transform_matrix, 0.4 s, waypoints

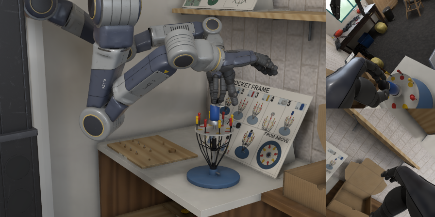R 381 -360 376, 57 -9 -82, 81 -14 57, 96, tips 15 -12 123, 21 106 124, 4 106 125, -13 107 122, -28 104 102. L 534 -86 274, 0 0 -100, 44 90 0, 21, tips 17 -28 124, 25 -63 125, 6 -65 124, -10 -41 56, -22 -41 51. Base. Camera -487 -1110 597, 60 76 -24, 78 -62 0
right matrix: 0.165 0.807 0.567 0.381 0.986 -0.136 -0.095 -0.360 0.001 0.575 -0.818 0.376; gripper: 0.096; thumb: 0.015 -0.012 0.123; index: 0.021 0.106 0.124; middle: 0.004 0.106 0.125; ring: -0.013 0.107 0.122; little: -0.028 0.104 0.102
left matrix: -0.896 0.443 -0.002 0.534 0.443 0.896 0.003 -0.086 0.003 0.002 -1.000 0.274; gripper: 0.021; thumb: 0.017 -0.028 0.124; index: 0.025 -0.063 0.125; middle: 0.006 -0.065 0.124; ring: -0.010 -0.041 0.056; little: -0.022 -0.041 0.051
base: 0.000 0.000 0.000

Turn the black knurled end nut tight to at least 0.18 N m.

right matrix: 0.165 0.807 0.568 0.380 0.986 -0.135 -0.095 -0.359 0.000 0.576 -0.818 0.377
left matrix: -0.962 -0.274 -0.006 0.534 -0.274 0.962 0.006 -0.085 0.004 0.008 -1.000 0.275; gripper: 0.028; thumb: 0.016 -0.025 0.124; index: 0.024 -0.068 0.126; middle: 0.006 -0.068 0.124; ring: -0.010 -0.041 0.057; little: -0.021 -0.041 0.052
